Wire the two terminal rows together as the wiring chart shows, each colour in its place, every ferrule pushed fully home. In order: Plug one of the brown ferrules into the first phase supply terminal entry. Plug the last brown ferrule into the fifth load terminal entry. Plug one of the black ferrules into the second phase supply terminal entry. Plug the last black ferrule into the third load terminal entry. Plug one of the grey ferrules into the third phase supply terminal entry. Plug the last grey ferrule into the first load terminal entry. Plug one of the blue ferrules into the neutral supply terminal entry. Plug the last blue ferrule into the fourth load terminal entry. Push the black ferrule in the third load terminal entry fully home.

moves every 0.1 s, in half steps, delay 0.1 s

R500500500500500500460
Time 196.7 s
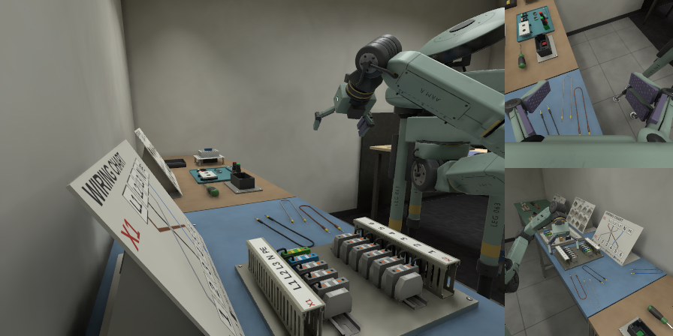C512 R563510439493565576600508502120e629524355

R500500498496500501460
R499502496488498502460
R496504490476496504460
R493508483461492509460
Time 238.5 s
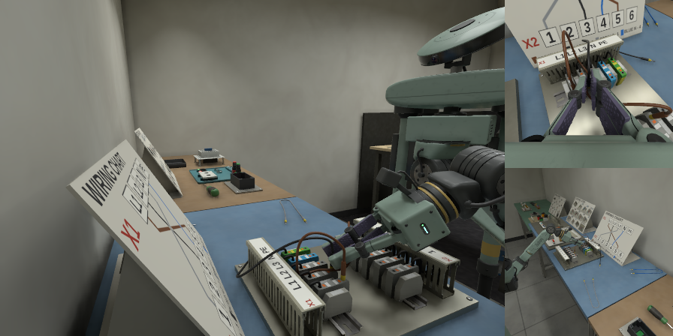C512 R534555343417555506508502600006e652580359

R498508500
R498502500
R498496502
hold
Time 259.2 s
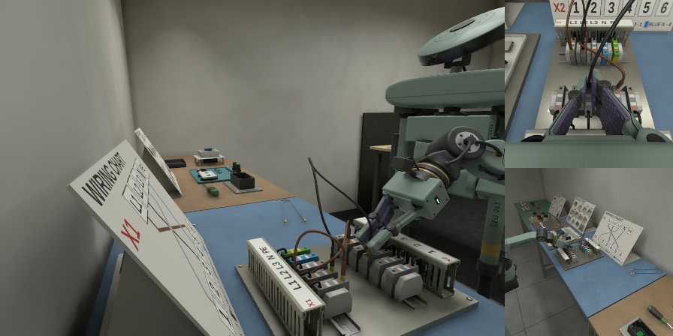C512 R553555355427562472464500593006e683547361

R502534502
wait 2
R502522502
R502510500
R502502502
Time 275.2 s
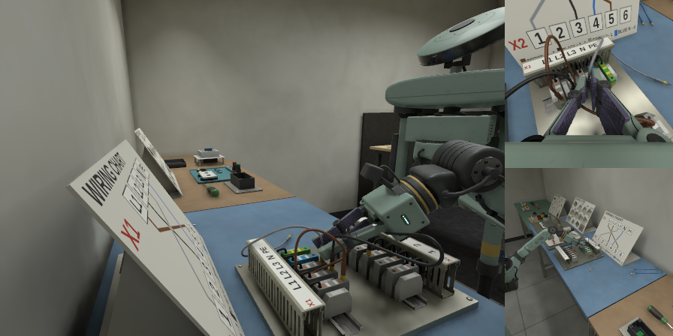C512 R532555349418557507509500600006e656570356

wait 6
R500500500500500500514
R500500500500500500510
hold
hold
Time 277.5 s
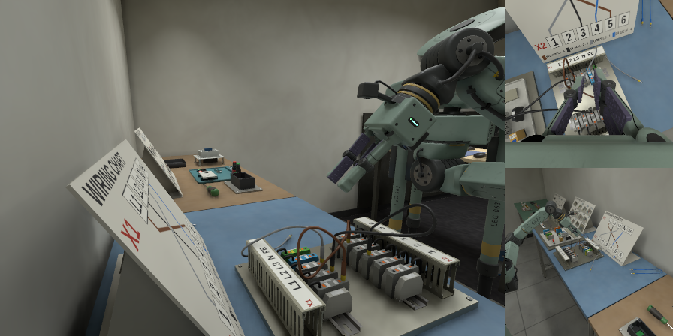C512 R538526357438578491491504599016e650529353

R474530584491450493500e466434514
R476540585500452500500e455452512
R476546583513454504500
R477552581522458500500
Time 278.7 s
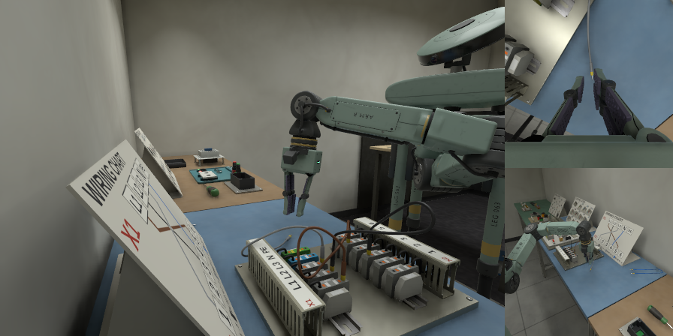C512 R526558403493600495413496549016e608517364

R497526519512486486500
R499512508505494493500
hold
hold
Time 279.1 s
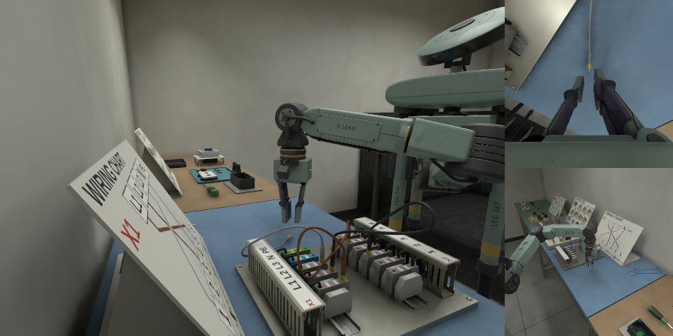C512 R525562406500600500410500543016e604518365

hold
R497504492
R491512485
R488524476
R485532470500502500500
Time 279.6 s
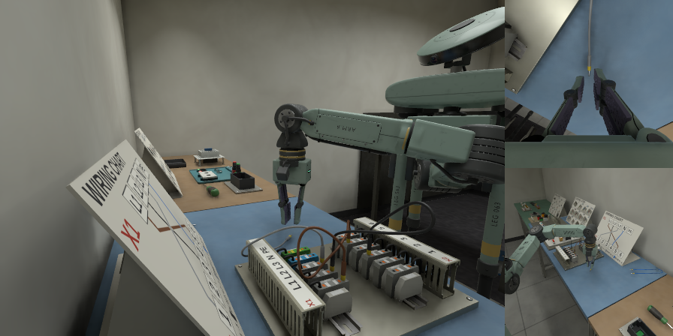C512 R524564403500600500410500543016e604520364

R485532472
R488530478
R494522487
R497512492e499514496
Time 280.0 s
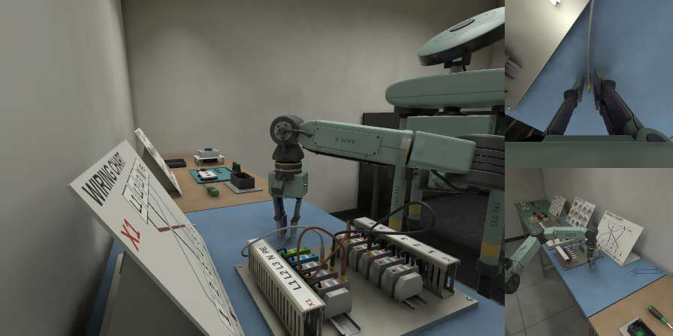C512 R521571398500600500410500544016e604523364

hold
R500502500
hold
hold
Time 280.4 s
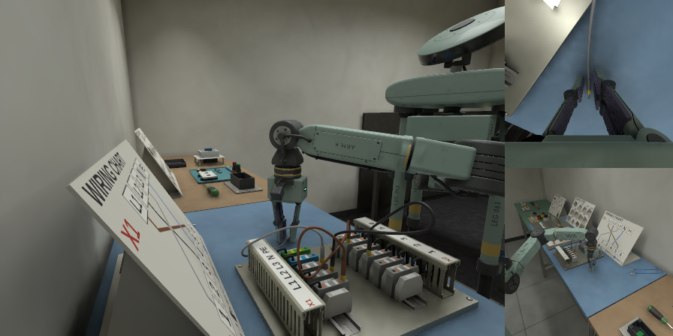C512 R521572397500600500410500544016e604525363

R500500500500500500484
hold
hold
hold
hold
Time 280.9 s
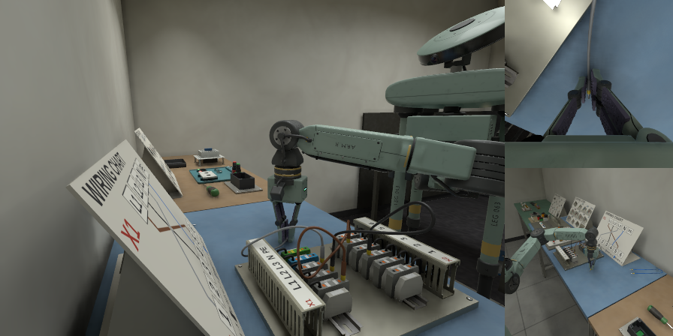C512 R521572397500600500410500544007e604525363

hold
hold
hold
R500490500
R498480498500502502500
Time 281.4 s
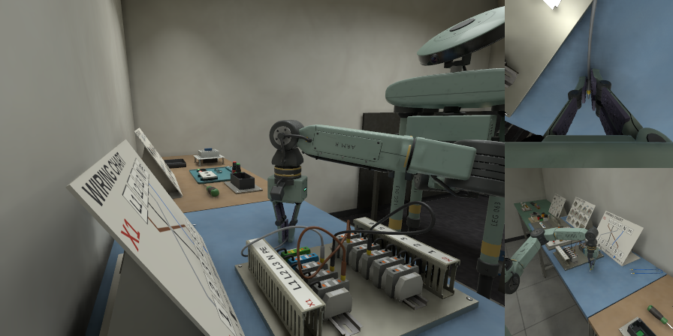C512 R521571397500600500410500544006e604524363

R488466492499504506500
R477454484496504511500
R463444472491508518500
R449440462488512522500
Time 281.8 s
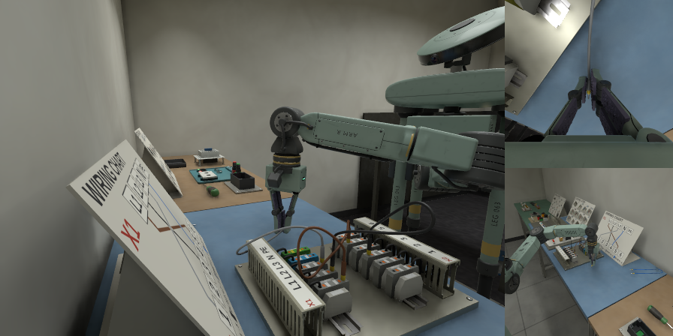C512 R516561394492600497412494548006e604520364

R435442450485516529500
R428446445483516533500
R431446443481518534500
R437440442479518534500
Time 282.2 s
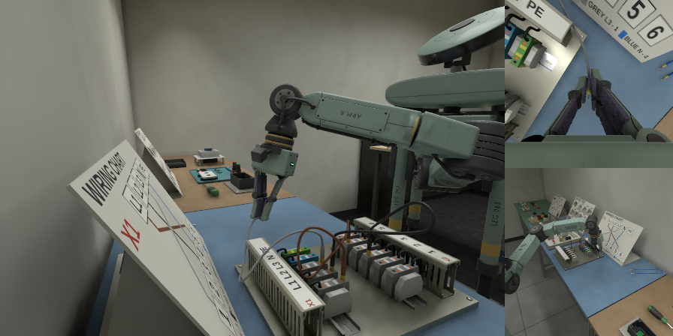C512 R502549382469594488422482560006e604516366

R451436441481520530500
R466430441480522526500
R486430443479522520500
R507432446478522516500
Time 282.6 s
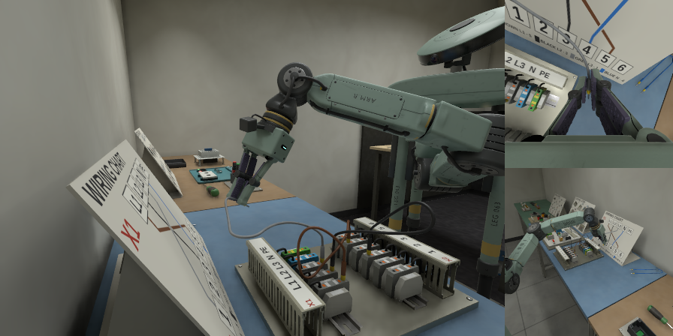C512 R494534370451585481436479574006e608514365

R530446452482518513500
R552462459485516509500
R573480465487514504500
R590490468488512500500e589516473
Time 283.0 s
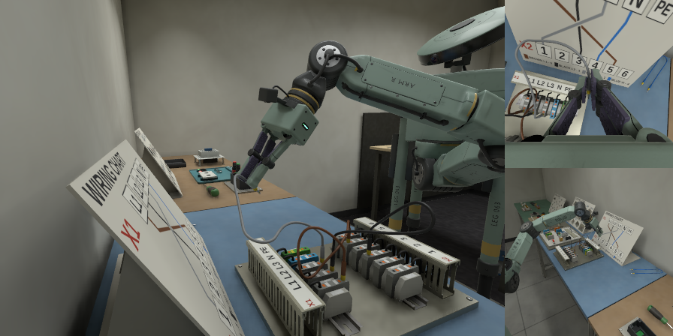C512 R505525361442578478447485584006e622513360

R597498473492512499500
R599502475494512499500
R599506473492510499500
R601510473492510499500
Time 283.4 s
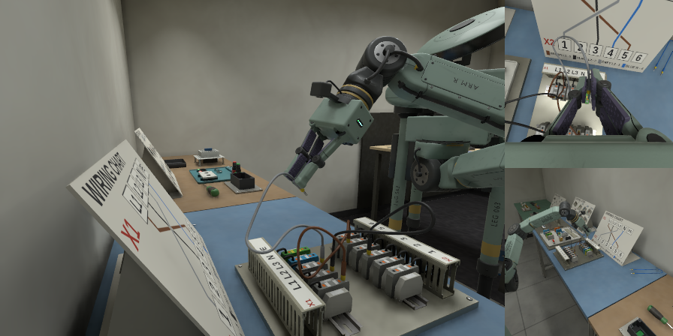C512 R526525355439576477455491589006e644518356

R599516475492508499500
R596520478494508499500
R596524478494508501500
R593528476494506501500
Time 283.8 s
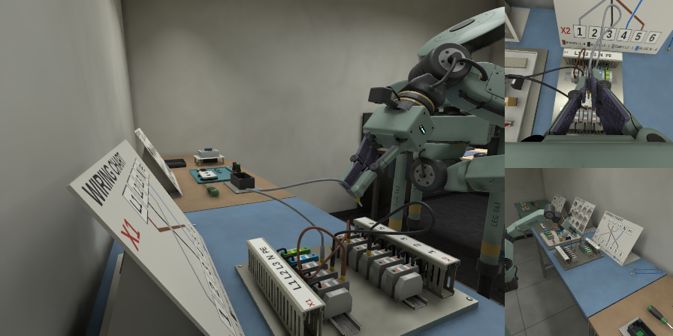C512 R548529350437574476461496592006e665528356

R579536478492506503500
R562544481493504507500
R536552486495502509500
R514556485495502509500
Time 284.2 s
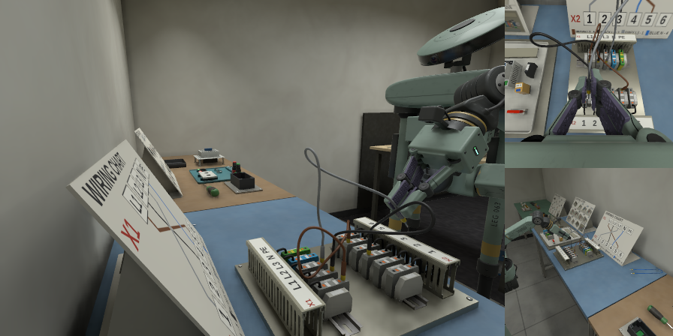C512 R562538346432569474464499593006e681542360

R489550486495502507500
R473544486497500507500e489546496
R468532489
R470522489
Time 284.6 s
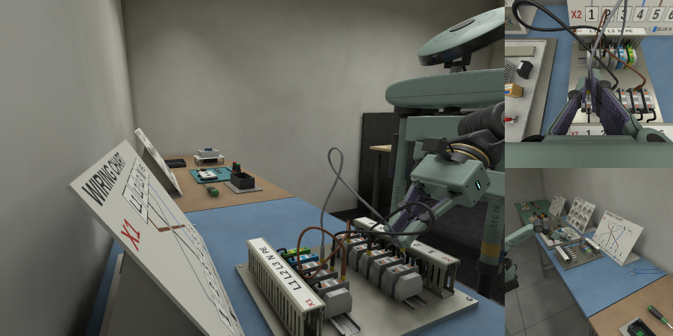C512 R557548343429565473465500593006e680551360

R476512492498500502500
R487506494
R495504497
hold
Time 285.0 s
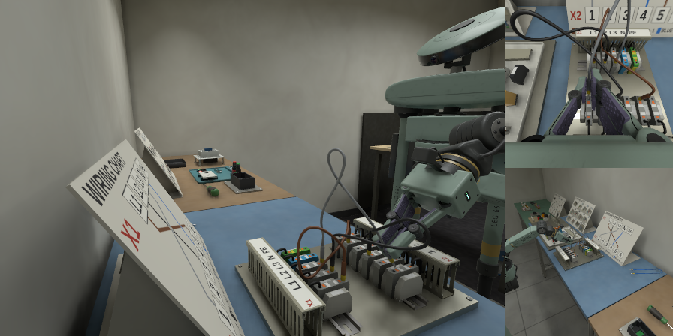C512 R554550341428564473465500593006e678552359

hold
hold
R498504502
R498512502
